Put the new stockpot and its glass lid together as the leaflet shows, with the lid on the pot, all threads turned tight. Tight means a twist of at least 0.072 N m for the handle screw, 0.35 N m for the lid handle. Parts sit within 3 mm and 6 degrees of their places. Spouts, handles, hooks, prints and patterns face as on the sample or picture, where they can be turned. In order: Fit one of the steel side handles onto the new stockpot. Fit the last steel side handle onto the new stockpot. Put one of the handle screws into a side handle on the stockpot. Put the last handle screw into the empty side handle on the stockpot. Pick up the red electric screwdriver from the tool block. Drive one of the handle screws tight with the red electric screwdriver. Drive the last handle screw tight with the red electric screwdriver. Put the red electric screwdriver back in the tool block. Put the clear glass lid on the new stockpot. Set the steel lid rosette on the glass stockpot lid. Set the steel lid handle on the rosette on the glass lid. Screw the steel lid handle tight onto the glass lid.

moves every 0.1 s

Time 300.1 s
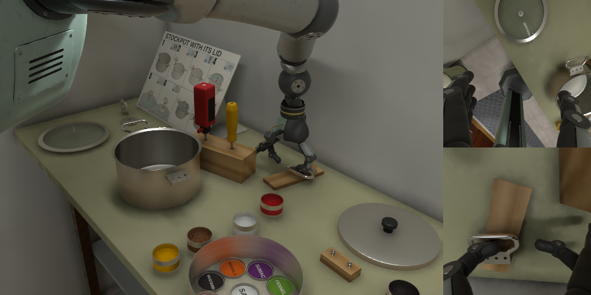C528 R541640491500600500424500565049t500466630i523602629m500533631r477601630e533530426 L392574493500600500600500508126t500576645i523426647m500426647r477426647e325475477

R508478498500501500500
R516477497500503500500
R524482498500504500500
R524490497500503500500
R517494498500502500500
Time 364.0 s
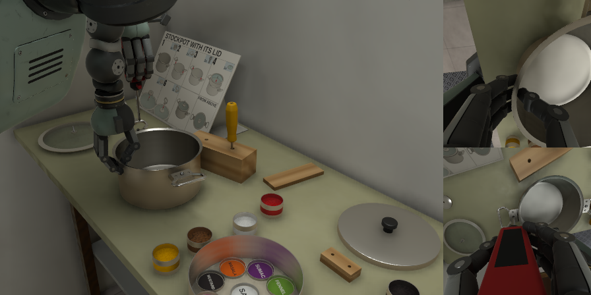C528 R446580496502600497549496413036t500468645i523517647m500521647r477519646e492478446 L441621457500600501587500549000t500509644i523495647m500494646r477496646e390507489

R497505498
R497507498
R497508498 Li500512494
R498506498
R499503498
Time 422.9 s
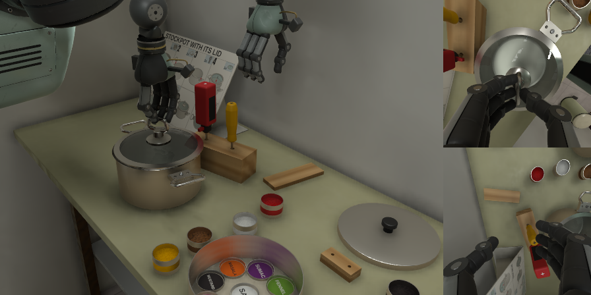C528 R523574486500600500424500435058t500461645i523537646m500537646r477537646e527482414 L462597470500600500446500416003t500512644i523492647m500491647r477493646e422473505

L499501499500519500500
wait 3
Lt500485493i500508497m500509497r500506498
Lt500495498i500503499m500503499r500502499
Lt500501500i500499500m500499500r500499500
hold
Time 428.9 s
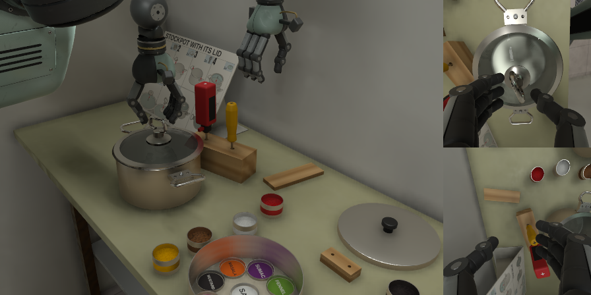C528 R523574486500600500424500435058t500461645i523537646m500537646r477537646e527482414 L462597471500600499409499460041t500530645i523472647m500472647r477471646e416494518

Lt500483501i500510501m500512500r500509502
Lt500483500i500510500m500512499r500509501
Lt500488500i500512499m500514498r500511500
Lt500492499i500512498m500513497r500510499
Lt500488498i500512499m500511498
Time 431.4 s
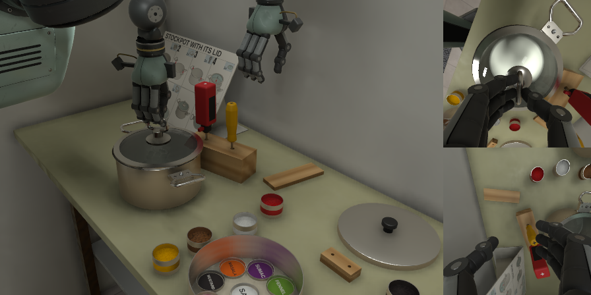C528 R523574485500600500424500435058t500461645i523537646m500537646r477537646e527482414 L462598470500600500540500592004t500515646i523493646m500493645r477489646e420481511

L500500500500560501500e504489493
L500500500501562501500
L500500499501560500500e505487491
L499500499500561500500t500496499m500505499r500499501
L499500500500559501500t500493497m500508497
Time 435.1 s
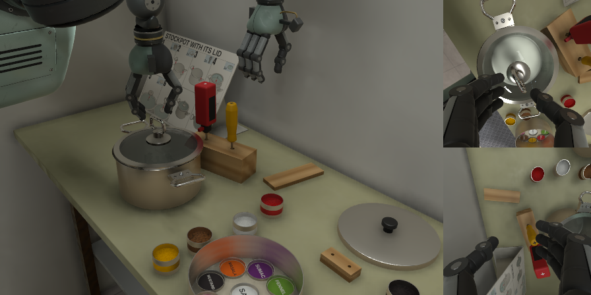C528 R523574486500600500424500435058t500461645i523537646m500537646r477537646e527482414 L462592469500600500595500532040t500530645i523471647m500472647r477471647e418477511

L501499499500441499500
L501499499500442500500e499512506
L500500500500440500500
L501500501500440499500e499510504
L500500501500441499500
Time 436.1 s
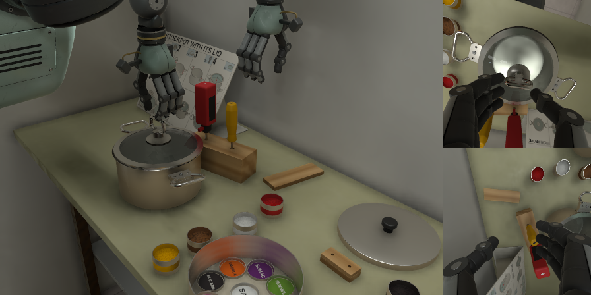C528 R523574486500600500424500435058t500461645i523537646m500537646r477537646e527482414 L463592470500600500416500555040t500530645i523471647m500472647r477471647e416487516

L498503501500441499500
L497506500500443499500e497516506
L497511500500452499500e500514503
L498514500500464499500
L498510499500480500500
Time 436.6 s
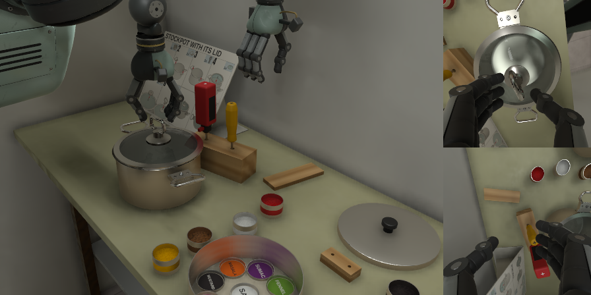C528 R523574486500600500424500435058t500461645i523537646m500537646r477537646e527482414 L462597471500600500406500465040t500530645i523471647m500472647r477471647e415494518

hold
L499500499500499500500
hold
L499499499t500490500i500509500m500508500r500510500
Lt500482500i500510501m500512500r500510501
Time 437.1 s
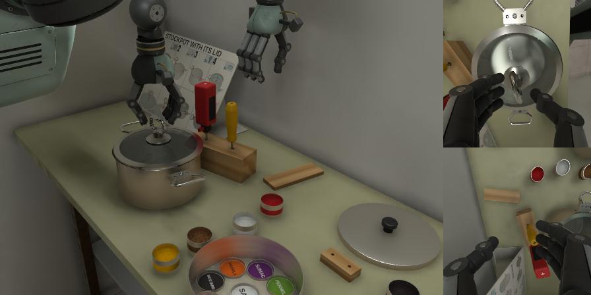C528 R523574486500600500424500435058t500461645i523537646m500537646r477537646e527482414 L462598471500600500409500459040t500530645i523472647m500472647r477471647e416496518

Lt500482500i500510501m500512500r500511501
Lt500486499i500511499m500512498r500512499
Li500512498m500513497
Lt500494499i500513498m500512497
Lt500492499i500512498m500510498
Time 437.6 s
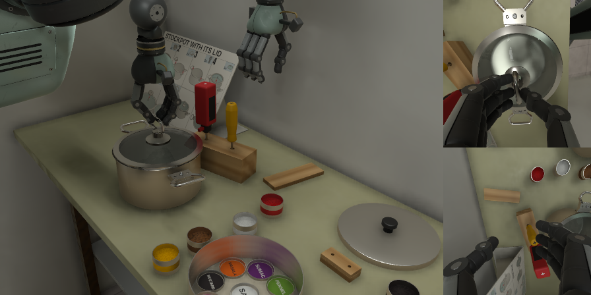C528 R523574486500600500424500435058t500461645i523537646m500537646r477537646e527482414 L462597471500600500409500459006t500513646i523486647m500490646r477488647e416495518

Lt500489497i500513497m500512497
Lt500486496i500514496m500513496
Lt500483493m500515494
Lt500481491m500517491
Lt500480489m500517492
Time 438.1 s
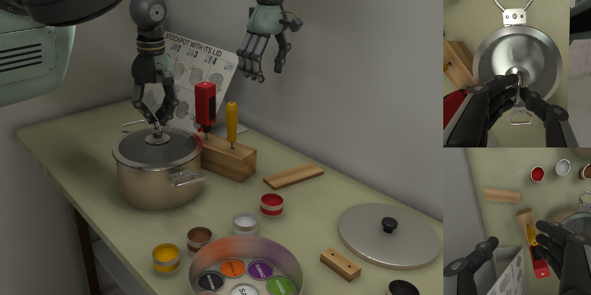C528 R523574486500600500424500435058t500461645i523537646m500537646r477537646e527482414 L462597471500600500409500459003t500512647i523492648m500491647r477489647e416495518

hold
hold
L499501499500514500500
L500502499500529500500
L500502498500544500500t500498499m500507497e504493496
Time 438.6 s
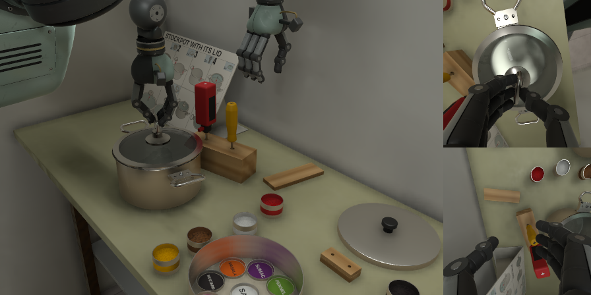C528 R523574486500600500424500435058t500461645i523537646m500537646r477537646e527482414 L462598471500600500402500479003t500511646i523492648m500491647r477489647e416495518

L499501498500554501500t500496498m500511494
L499501498501559501500t500494497m500513493
L499501499500560500500t500489496m500515492e504489494
L498501499500560501500t500484494m500516491
L498501499500561501500t500480493m500516492
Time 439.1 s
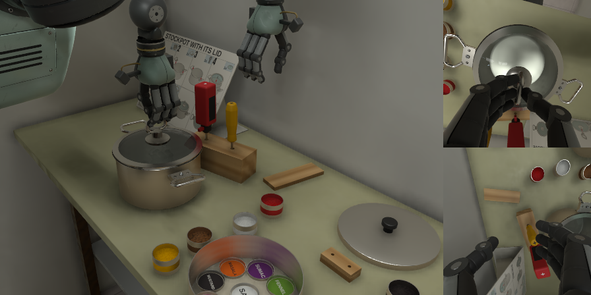C528 R523574486500600500424500435058t500461645i523537646m500537646r477537646e527482414 L462598470500600500435500576003t500514646i523494647m500493645r477489646e418489515

L499501498500560501500
L499500499500561500500e504490494
L499501499500559500500t500495498m500504499
L498501499500560501500t500493496m500508497e504488493
L498501499500561501500t500490495m500511496
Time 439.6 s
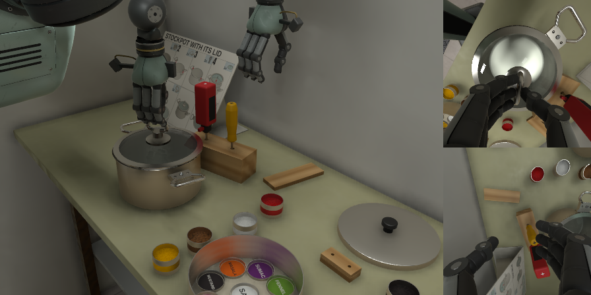C528 R523574486500600500424500435058t500461645i523537646m500537646r477537646e527482414 L462598470500600500539500592004t500514646i523494647m500492646r477489646e420483512

L498501500500560500500t500486493m500514494
L498500500500559500500t500483492m500515494e503489493
L499500500501559501500t500480490m500515493
L499500500501559501500
L499500500500559501500e503490493
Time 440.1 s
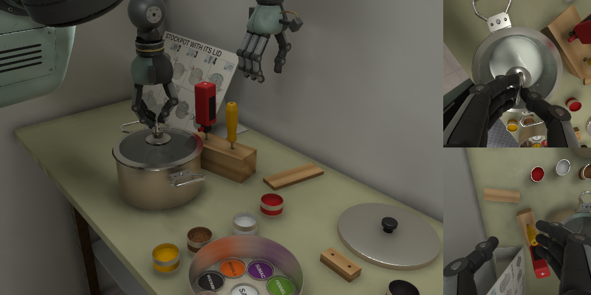C528 R523574486500600500424500435058t500461645i523537646m500537646r477537646e527482414 L461598470500600500599500516003t500513645i523494647m500492646r477489647e421476508

L499500500500561501500
L499500500500560500500e504489490
L499500500500559500500
L500500500500559501500
L500499500501559501500
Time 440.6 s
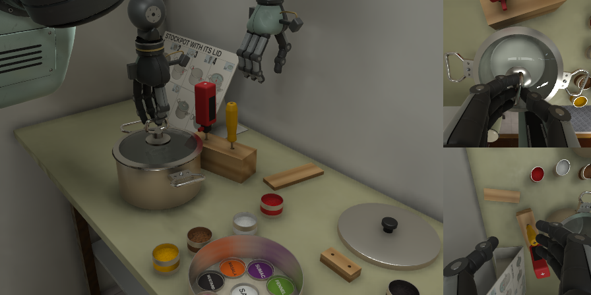C528 R523574485500600500424500435058t500461645i523537646m500537646r477537646e527482414 L461598470500600500547500412003t500513645i523494647m500492646r477488647e423470503

L500500500500559500500e502497497
L500500500500560501500e501499499
L500499500500558501500
L500499500500549500500
L499500499500536500500
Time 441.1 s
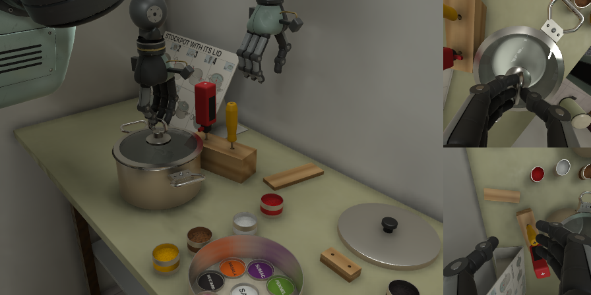C528 R523574486500600500424500435058t500461645i523537646m500537646r477537646e527482414 L462598471500600500447500415003t500513645i523494647m500492646r477488647e425467500

L499499499501520500500
L499499499500506500500
L499500499500501500500
hold
Lt500498500i500506498m500503499
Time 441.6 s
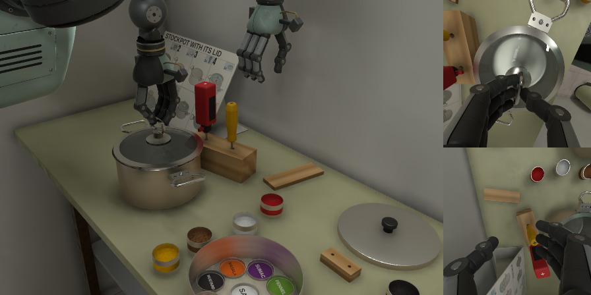C528 R523574486500600500424500435058t500461645i523537646m500537646r477537646e527482414 L462598470500600500433500426005t500514646i523494647m500491646r477488647e425466499

Lt500499500i500502499m500501500
L499499500t500500499i500499500m500501500r500499500
L498496500t500500499m500499500
L498492500500498500500t500500499i500499500r500498500
L498489499500486500500i500499500r500498500
L498487498500472499500t500503500i500496500m500497500r500496500
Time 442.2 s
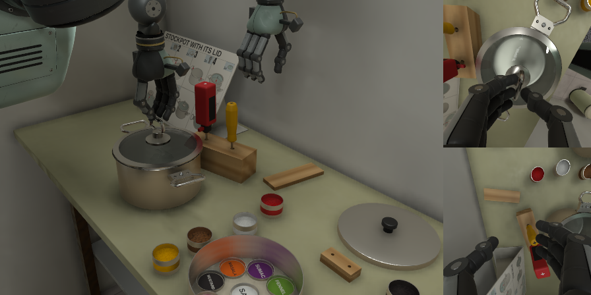C528 R523574486500600500424500435058t500461645i523537646m500537646r477537646e527482414 L461596470500600500439500421006t500514645i523493647m500490646r477487647e423465499

L497489498500457499500t500506500i500490500m500493500r500493500e490507514
L497492498499446500500t500509500i500487500m500489501r500491500e490515519
L498496498499441500500t500511500i500486500m500487501r500489500
L499499498500441499500t500512500i500487500m500487500r500488500
L499500497500441499500i500490500r500492500
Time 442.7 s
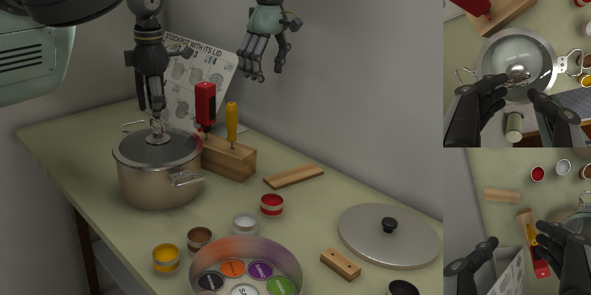C528 R523574486500600500424500435058t500461645i523537646m500537646r477537646e527482414 L461592470500600500542500409034t500527645i523476647m500475647r477473647e419470507

L499500496500440499500t500505500r500496500e499511507
L499499497500440500500e500510505
L500499497500441500500r500501500
L500500498500441499500
L500500498500440499500e500510505
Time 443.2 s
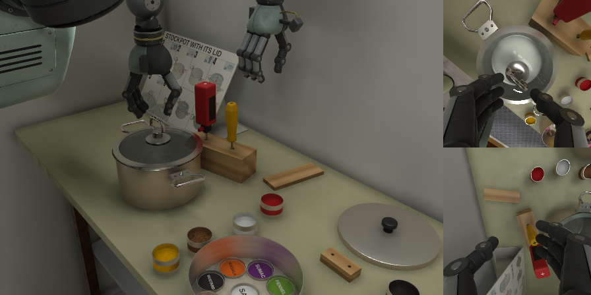C528 R523574485500600500424500435058t500461645i523537646m500537646r477537646e527482414 L461592469500600500600500497040t500530645i523471647m500472646r477471647e418476511

L501500499500439499500
L501500499500440500500
L501499499500441500500
L501499499500440499500e499511505
L500500500500440499500
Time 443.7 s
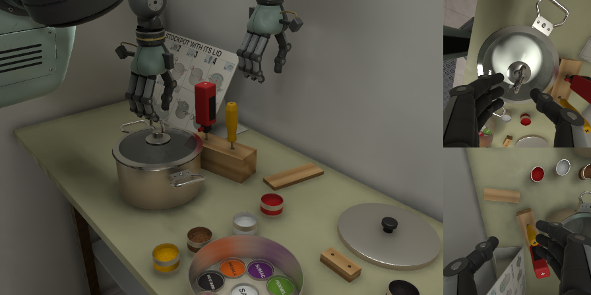C528 R523574486500600500424500435058t500461645i523537646m500537646r477537646e527482414 L462592469500600500555500583040t500530645i523471647m500472646r477472647e418482513

L500500500500441499500e499510504
L500499501500441499500e499506502
L500499501500441500500e499504502
L499499501500441500500
L499499501500440499500e497510505
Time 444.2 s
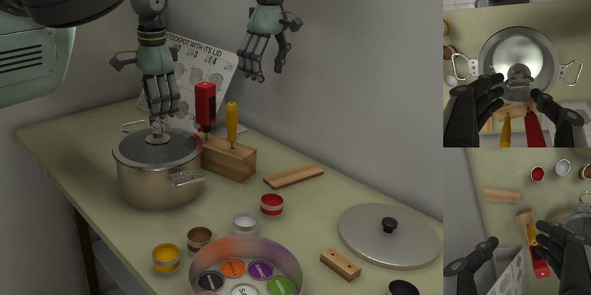C528 R523574485500600500424500435058t500461645i523537646m500537646r477537646e527482414 L463592470500600500440500580040t500530645i523471647m500472646r477472647e417486515

L498500501500441499500
L498500501500440499500
L498503500500441499500e498511504
L497506500500442500500
L497511500500451500500
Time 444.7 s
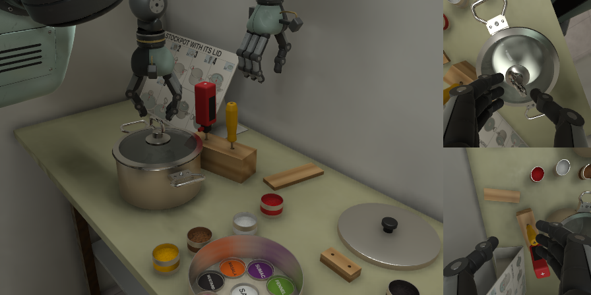C528 R523574486500600500424500435058t500461645i523537646m500537646r477537646e527482414 L462594471500600500401499484040t500530645i523471647m500472646r477472647e415492518

L498514499500464499500
L498510499500479499500
hold
hold
hold
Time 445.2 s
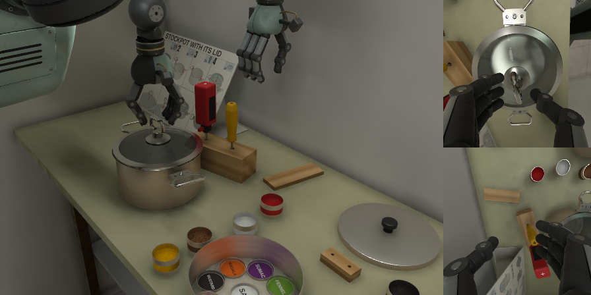C528 R523574486500600500424500435058t500461645i523537646m500537646r477537646e527482414 L462598471500600500409500459040t500530645i523471647m500472646r477472647e415498519

hold
Lt500490500i500509500m500509501r500509500
Lt500482500i500511501m500510501r500510501
Lt500482500i500511500m500511500r500510501
Lt500486499i500512499m500512498r500511499
Li500513498m500513498r500509499
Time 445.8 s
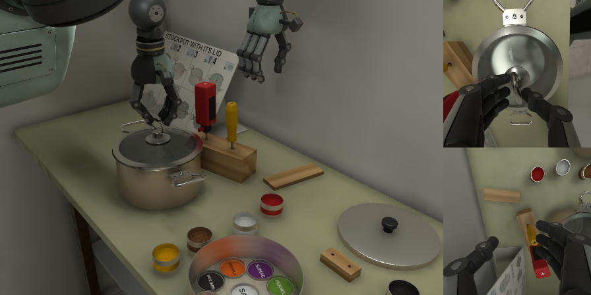C528 R523574486500600500424500435058t500461645i523537646m500537646r477537646e527482414 L462598471500600500408500460013t500514646i523482648m500483647r477482648e415497519

Lt500495499i500513497m500513497
Lt500493499i500513497
Lt500490498i500514496m500513496
Lt500487496i500515494m500513495
Lt500485495i500516493m500514495
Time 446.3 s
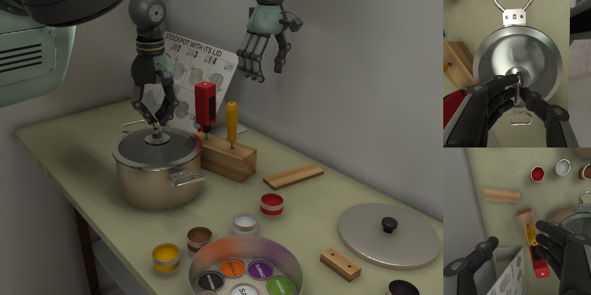C528 R523574486500600500424500435058t500461645i523537646m500537646r477537646e527482414 L462598471500600500408500460004t500513647i523491647m500491646r477489647e415497519

Lt500482492i500516492m500516493
Lt500480490m500517492
L500500499500502500500
L499501499500514500500e502496498
L499502499500528500500t500497498i500500499m500506497
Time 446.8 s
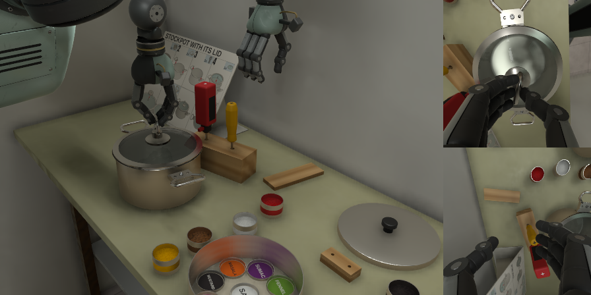C528 R523574486500600500424500435058t500461645i523537646m500537646r477537646e527482414 L462598471500600500405500468003t500512646i523494646m500491646r477488647e416496518

L499502498500542501500t500495497i500500498m500510495
L499501498500554501500t500493495m500513493r500502499
L498501498500560501500t500489494i500503497m500516492r500501500e503491497
L498501499500559501500t500485493i500506497m500516492
L498500498500560500500t500482493i500508497e503488495
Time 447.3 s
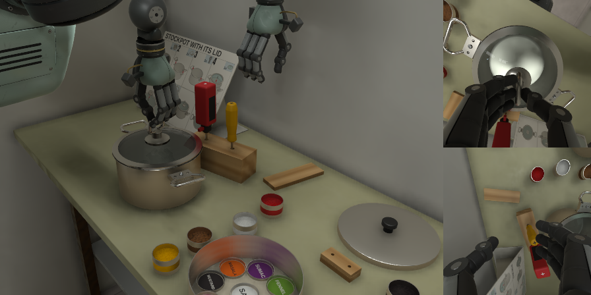C528 R523574486500600500424500435058t500461645i523537646m500537646r477537646e527482414 L462598470500600500420500560003t500514645i523492645m500492645r477489647e417492517

L498500499500560500500
L498500499500560501500
L499500499500559501500t500496500i500502501m500505499r500499500e503489495
L499500500500560501500t500493499i500504501m500508498
L499500500500560500500t500490498i500506500m500512496
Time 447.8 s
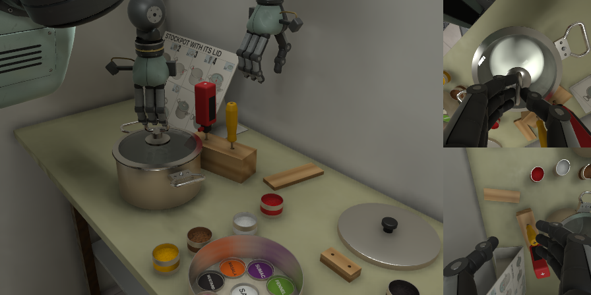C528 R523574485500600500424500435058t500461645i523537646m500537646r477537646e527482414 L461598470500600500518500598004t500513646i523491647m500491646r477489647e418486514

L499501500500561500500t500487496i500508498m500514495e503489494
L499501500500559501500t500484494i500509496m500515494
L499501501501560501500t500481492i500509495m500516492
L499501501500560501500e503490494
L499501500500560501500
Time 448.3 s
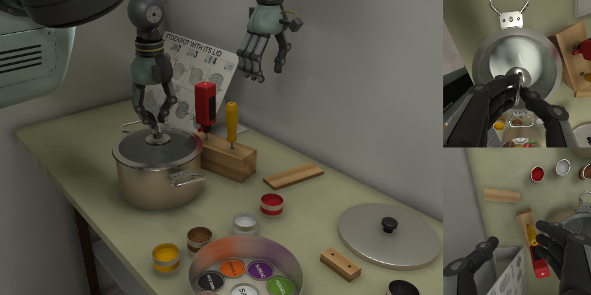C528 R523574486500600500424500435058t500461645i523537646m500537646r477537646e527482414 L461598470500600500593500537003t500512647i523493646m500492646r477488647e420479510

L499501500500560500500
L499500500500560500500e504489492
L500500500500560501500
L500500500501561501500
L500500500500560500500e505489489
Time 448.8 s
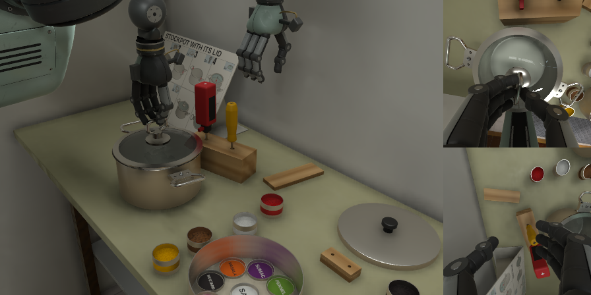C528 R523574486500600500424500435058t500461645i523537646m500537646r477537646e527482414 L461598471500600500565500424003t500512647i523493646m500491646r477488647e422473506

L500500500500559500500
L501500499500560501500
L500500498501560501500e503501498
L500500499501558500500
L499500499500548500500
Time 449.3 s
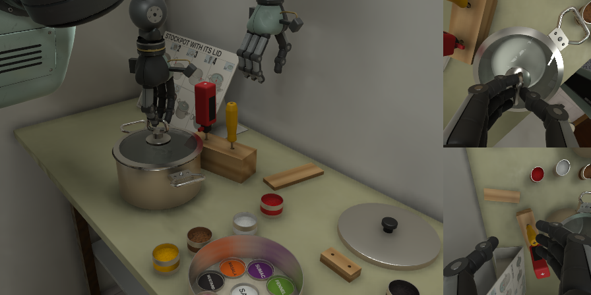C528 R523574485500600500424500435058t500461645i523537646m500537646r477537646e527482414 L462598470500600500461500408003t500512647i523493646m500491646r477488647e424469502

L499500500500536500500
L499500499500520500500
hold
hold
Lt500498499i500500499m500504499
Lt500499500i500500499m500501500
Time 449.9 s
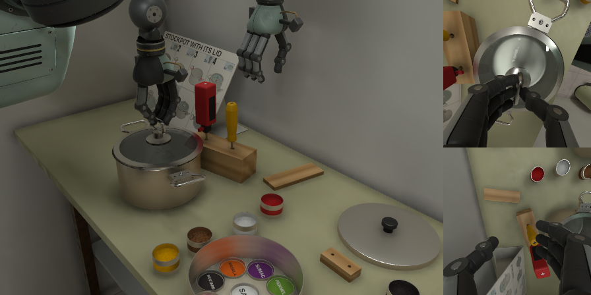C528 R523574486500600500424500435058t500461645i523537646m500537646r477537646e527482414 L462598470500600500433500426004t500513647i523493646m500490647r477488647e424467500

L498497501t500501500i500500501m500501500r500499500
L496493502500498500500i500500501m500500499
L496489501500486500500i500499500m500500499r500498500
L497487500500472500500t500500499m500499499r500498500
L498489498500457500500t500503499i500496499m500496500r500496500e493500506
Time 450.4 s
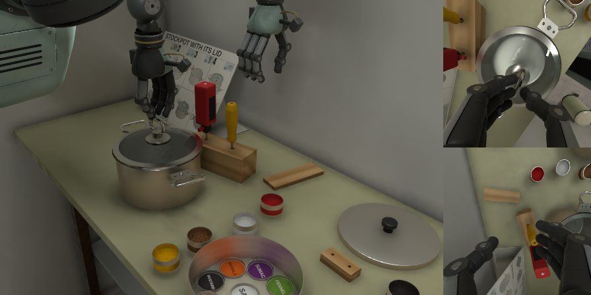C528 R523574485500600500424500435058t500461645i523537646m500537646r477537646e527482414 L461594471500600500457500410006t500513647i523491646m500490646r477486647e421466502

L498492498500446499500t500506499i500492500m500492501r500494500e494504508
L498496497500441499500t500508499i500489501m500490501r500491500e495508510
L498499497500440499500t500510499i500488501m500488501r500489500e497511510
L499500497500441499500t500511499i500488500m500488500r500488500
L499499497500440499500t500510500i500490500m500490500r500490500
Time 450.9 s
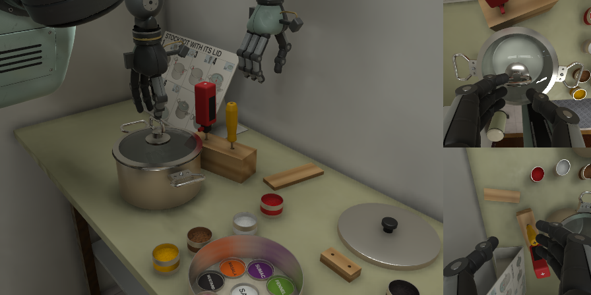C528 R523574486500600500424500435058t500461645i523537646m500537646r477537646e527482414 L461592470500600500561500421032t500525645i523477647m500475647r477473647e419470507

L499499497499440499500t500507500m500494500r500495500e498512508
L500500498499441499500i500496500m500498500r500499500
L501500498500440500500r500502500
L501500498500440500500e501511505
L501499498500439499500
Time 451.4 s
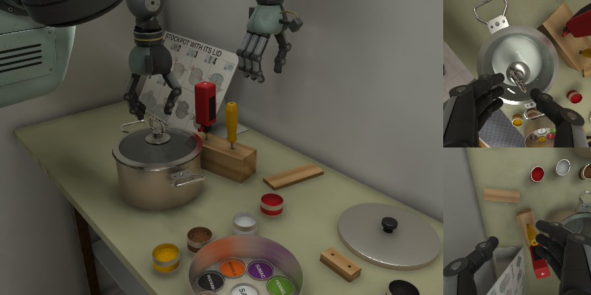C528 R523574486500600500424500435058t500461645i523537646m500537646r477537646e527482414 L461593469500600500600500509041t500530645i523472647m500472647r477471647e418476510

L501499499500440499500
L500500499500441500500e500512505
L500500500500440500500
L501500500500441499500
L501499500500441499500e498510505
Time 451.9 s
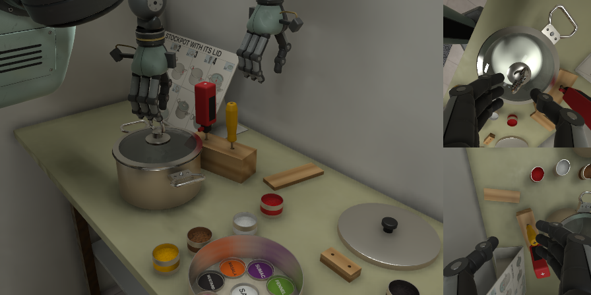C528 R523574486500600500424500435058t500461645i523537646m500537646r477537646e527482414 L462592470500600500535500594041t500530645i523472647m500472647r477471647e417483514

L499499501500441499500
L499499501500440499500
L499500501500440500500e498511505
L499500501500441500500
L498500500500441499500
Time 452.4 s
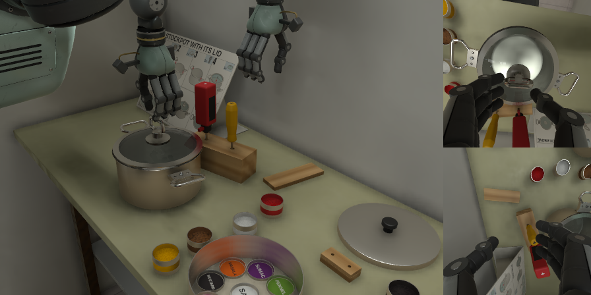C528 R523574486500600500424500435058t500461645i523537646m500537646r477537646e527482414 L462593471500600500432500573041t500530645i523472647m500472647r477471647e416488516

L498500500500440499500e497510504
L498502500500441500500
L498505500500441500500
L497511500500452499500e499514503
L498514500501464499500e501513502
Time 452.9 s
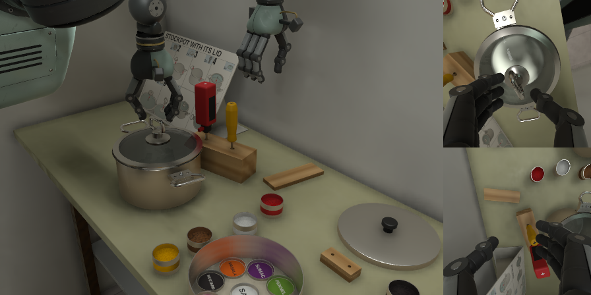C528 R523574486500600500424500435058t500461645i523537646m500537646r477537646e527482414 L462596471500600500404500471041t500530645i523472647m500472647r477471647e415495518

L498510499500480500500
L498503499500493500500
L499500499
hold
Lt500490500i500509500m500509500r500509500
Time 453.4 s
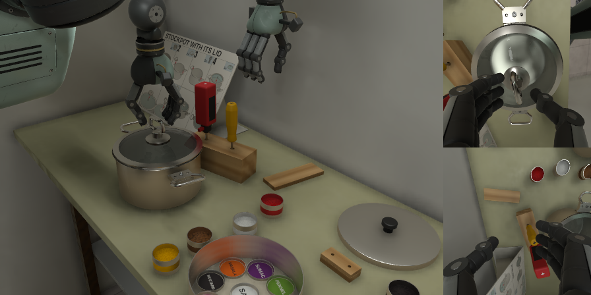C528 R523574486500600500424500435058t500461645i523537646m500537646r477537646e527482414 L461598471500600500409500460041t500530645i523472647m500472647r477471647e415497519

Lt500482500i500510501m500511500r500510501
Lt500482500i500510501m500512500r500510501
Lt500486500i500511500m500512499r500511500
Lt500492499i500512498m500513498r500509499
Li500513497m500512497
